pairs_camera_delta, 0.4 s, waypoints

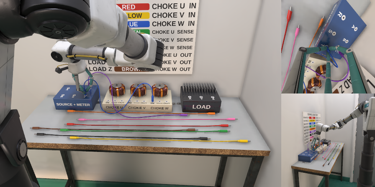R -283 -13 1089, 3 68 73, 7 -73 68, 5, tips 0 -11 197, 6 5 199, -7 5 198. Base. Camera 616, -3 -87 -50

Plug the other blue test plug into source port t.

position x=+2 y=+14 z=+5 rotation rx=-0.4 ry=+0.1 rz=-0.1 grip=+5 thumb thumb_x=+0 thumb_y=+14 thumb_z=-5 index index_x=-20 index_y=-13 index_z=-10 middle middle_x=+19 middle_y=-12 middle_z=-9 | base forward=+0 left=+0 turn_left=+0.0
